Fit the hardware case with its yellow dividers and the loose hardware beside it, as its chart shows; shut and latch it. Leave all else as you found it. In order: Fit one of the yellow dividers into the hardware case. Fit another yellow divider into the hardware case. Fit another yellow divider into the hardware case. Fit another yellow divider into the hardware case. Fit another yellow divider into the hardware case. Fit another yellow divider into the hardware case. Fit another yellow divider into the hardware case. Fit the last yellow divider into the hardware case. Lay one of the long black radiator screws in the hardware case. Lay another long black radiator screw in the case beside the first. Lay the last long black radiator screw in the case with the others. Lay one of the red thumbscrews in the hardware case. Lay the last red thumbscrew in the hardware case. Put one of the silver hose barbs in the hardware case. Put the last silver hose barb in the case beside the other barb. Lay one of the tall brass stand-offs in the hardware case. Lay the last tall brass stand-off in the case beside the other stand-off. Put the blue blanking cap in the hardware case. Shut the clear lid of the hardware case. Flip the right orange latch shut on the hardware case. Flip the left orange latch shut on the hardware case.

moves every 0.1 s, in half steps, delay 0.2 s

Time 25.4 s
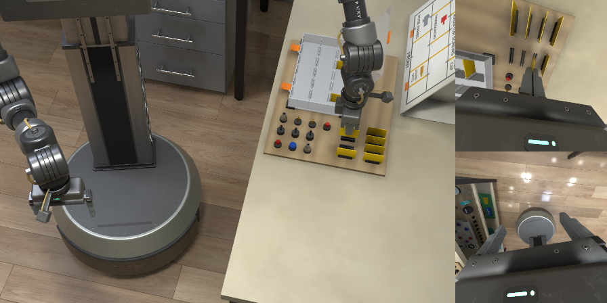C555 R406850449500600500400500492110e368819513 L584866526506600499478500402001e569749567

L486500612
L490500616
L493498616e496462538
L496498616e496470530
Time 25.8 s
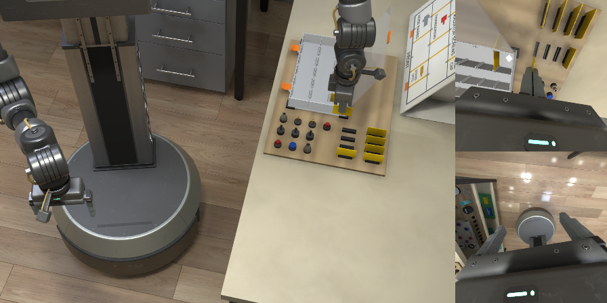C555 R406850449500600500400500492110e368819513 L580864547505600499478500402001e569737576

L496500616
L497500617
L496500616
L497498615
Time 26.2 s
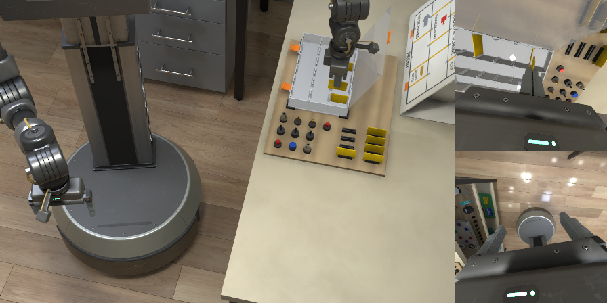C555 R406850449500600500400500492110e368819513 L579864571505600499478500402001e568732581

L497500617
L497502612
L496504599
L498508582
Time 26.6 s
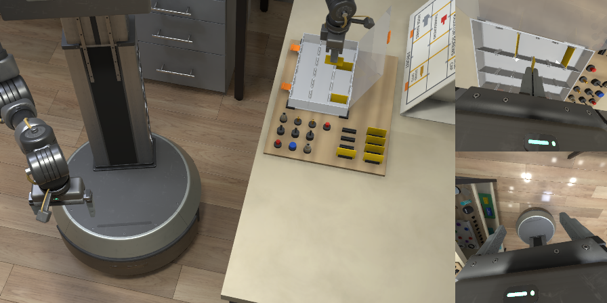C555 R406850449500600500400500492110e368819513 L579864594505600499478500402001e568733581

L498514557
L499518535
L497514517
hold
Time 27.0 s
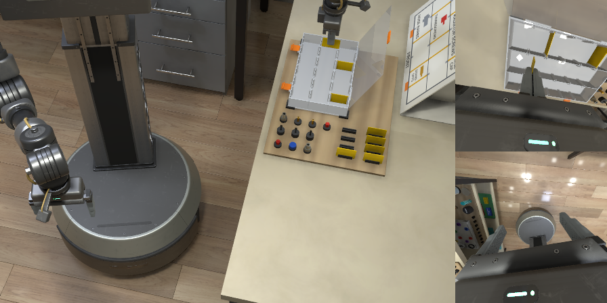C555 R406850449500600500400500492110e368819513 L578866609505600499478500402001e568742580

hold
hold
L500500500
hold
L500504500
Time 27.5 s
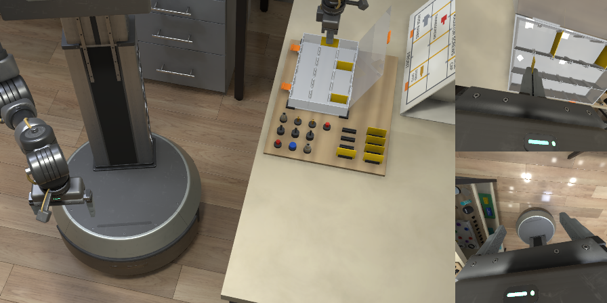C555 R406850449500600500400500492110e368819513 L578867610505600499478500402001e568743580

L500510500
L500516500
L500518500
L500524500
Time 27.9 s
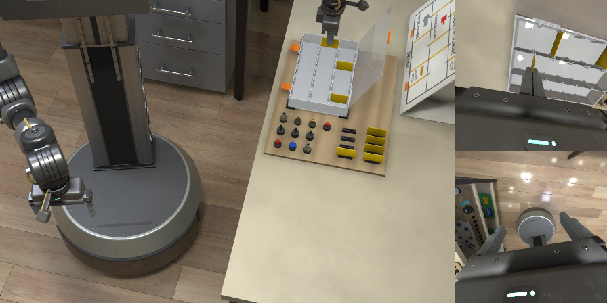C555 R406850449500600500400500492110e368819513 L578869610505600499478500402001e568746580

L499532499
L497536500e496538504
L500534500
L500524500
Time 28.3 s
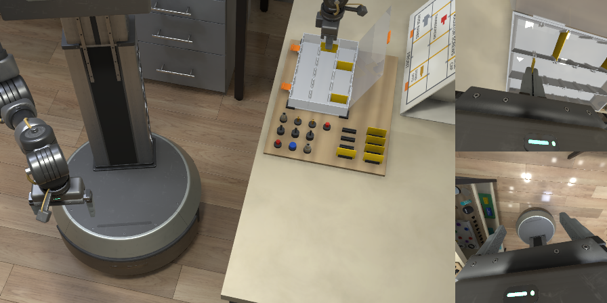C555 R406850449500600500400500492110e368819513 L578875610505600499478500402001e568752579

L500514500
L500506500
hold
hold
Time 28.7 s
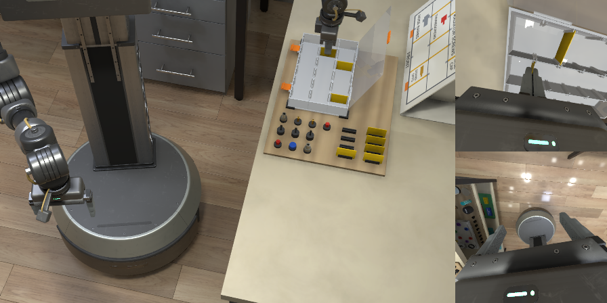C555 R406850449500600500400500492110e368819513 L578878610505600499478500402001e567755580

L500502500500500500511
hold
hold
hold
L499490501
